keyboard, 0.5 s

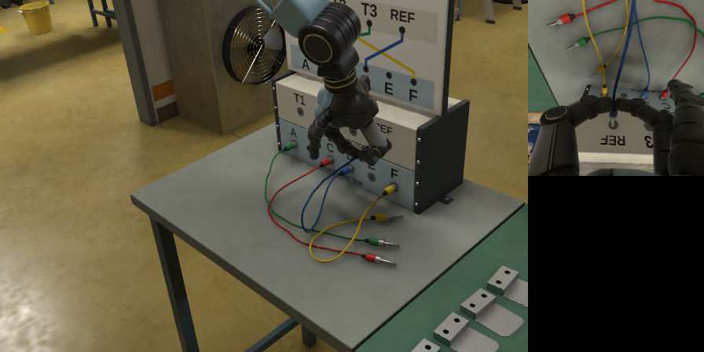R 128 593 1015, 18 97 18, -69 -1 73, 0, tips 0 -16 158, 30 94 177, 0 8 160, -30 94 177. Camera 735, -5 52 85, 99 10 0

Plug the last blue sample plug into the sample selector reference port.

> a1 f2 w2 k2 j2 x1
